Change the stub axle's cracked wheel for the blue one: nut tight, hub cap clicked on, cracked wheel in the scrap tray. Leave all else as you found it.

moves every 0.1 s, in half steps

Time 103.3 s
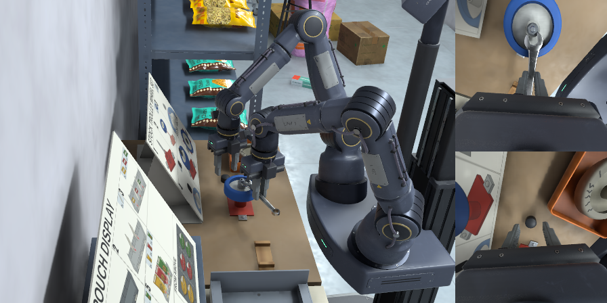C531 R514745624500600500586500551047e567638655 L535733575500600500588500548013e583638524

L499498509
L502498506
L504498505
L502498506
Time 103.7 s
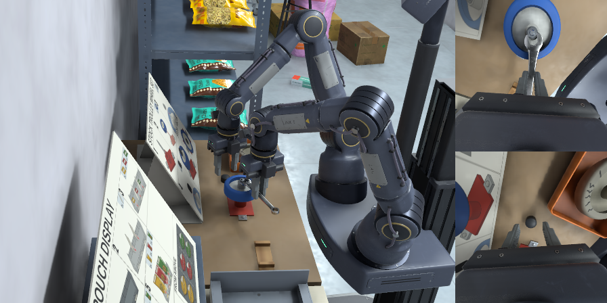C531 R514745624500600500586500551047e567638655 L535733576500600500587500549013e582638525

L498498505
L498498505
hold
hold
hold
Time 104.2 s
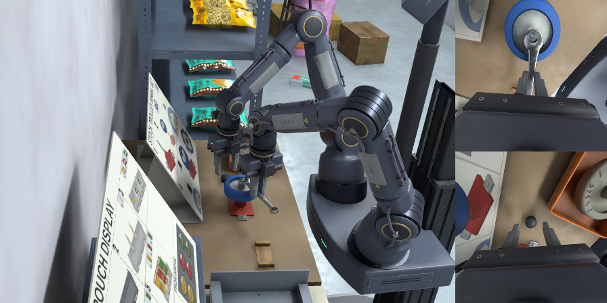C531 R514745624500600500586500551047e567638655 L534733577500600500588500548013e581639525

R502526499 L498498505
R502548499 L491498510500504500500
R502544499 L487500505500514500500
R502520499501500502460 L486500497500526500500
